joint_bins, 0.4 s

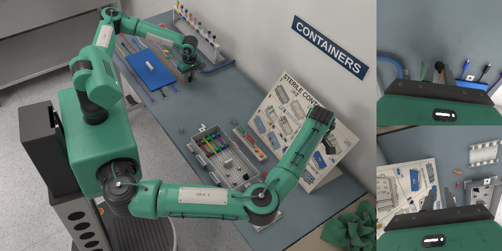R joints 96 29 -89 64 93 -96 -67, 745 -232 186, 0 0 -100, -98 -21 0, 27. L joints 98 71 -109 105 -91 77 -43, 532 440 42, 0 -1 -100, -97 -22 0, 24. Torso joints 610. Base. Camera 83 -794 1274, 21 60 -77, 94 -34 0

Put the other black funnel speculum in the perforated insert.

129 127 128 127 129 126 128 62 148 111 133 148 141 145 162 0 124 128 128 128
